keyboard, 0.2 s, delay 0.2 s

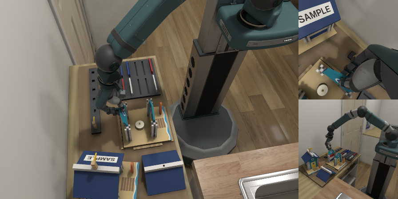R -102 700 421, 49 87 4, -86 49 -17, 3, tips 15 36 125, 21 54 126, 4 55 125. Base. Camera 1741, 0 83 56, 100 -1 0

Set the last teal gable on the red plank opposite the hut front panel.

> a2 f1 s1 i1 l1 x3
